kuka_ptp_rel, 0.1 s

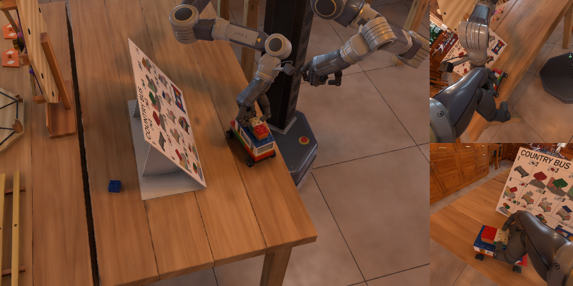R joints -19 79 -85 76 33 -96 132, 479 192 122, 24 37 -90, 84 -54 0, 15, tips 17 25 106, 17 66 108, 7 45 63, -10 43 56, -22 42 51. L joints 96 71 -60 116 114 -100 -43, 300 302 203, 0 0 -100, -38 93 0, 27, tips 16 -18 106, 16 -76 108, 7 -43 74, -10 -40 66, -21 -39 59. Torso joints 484. Base. Camera 1304 590 1129, -53 -35 -77, -55 84 0

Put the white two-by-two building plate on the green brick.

R: PTP_REL {A1 0.09, A2 0.70, A3 -0.15, A4 0.29, A5 0.71, A6 -0.24, A7 0.11}
R: GRIP(0.3)
R: SET_thumb({thumb_x 0.2, thumb_y -4.4, thumb_z 1.9})
R: SET_index({index_x -0.9, index_y 5.5, index_z 3.1})
L: PTP_REL {A1 0.05, A2 0.03, A3 0.07, A4 0.06, A5 0.08, A6 -0.02, A7 0.04}
L: GRIP(27.8)
